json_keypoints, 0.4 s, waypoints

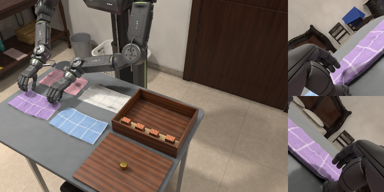R 490 -223 30, 47 7 -88, 87 13 47, 36, tips 13 15 105, 18 64 105, 4 63 105, -10 63 102, -23 65 92. L 489 -55 30, 46 -8 -88, -87 14 -47, 36, tips 12 -15 105, 18 -63 106, 3 -63 105, -10 -64 102, -23 -65 92. Base. Camera 1071 759 848, -66 -36 -66, -48 88 0
{"right": {"points": [433.6, -231.3, 136.0, 465.3, -226.4, 17.0, 513.8, -219.1, 43.3], "thumb": [12.7, 15.1, 104.5], "index": [17.5, 63.7, 105.1], "middle": [3.8, 63.2, 105.3], "ring": [-10.5, 63.2, 102.4], "little": [-23.5, 65.1, 91.7]}, "left": {"points": [433.9, -45.7, 135.8, 465.0, -51.1, 16.7, 513.4, -58.9, 42.7], "thumb": [12.5, -15.1, 104.5], "index": [18.0, -63.1, 105.7], "middle": [3.5, -63.4, 104.9], "ring": [-10.3, -63.6, 102.3], "little": [-22.9, -65.0, 92.1]}, "base": [0.0, 0.0, 0.000]}

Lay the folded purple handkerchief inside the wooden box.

{"right": {"points": [486.4, -226.8, 179.2, 486.0, -226.7, 55.9, 540.1, -218.3, 68.6], "index": [17.5, 63.9, 105.2], "middle": [3.2, 63.4, 105.5], "ring": [-10.4, 63.7, 102.4], "little": [-23.3, 65.4, 91.6]}, "left": {"points": [486.5, -50.4, 178.4, 486.2, -50.9, 55.2, 540.1, -59.4, 67.8], "thumb": [12.4, -14.7, 104.5], "index": [18.0, -62.5, 105.8], "middle": [3.5, -63.6, 104.9], "ring": [-10.2, -63.8, 102.3], "little": [-23.0, -64.7, 91.8]}}
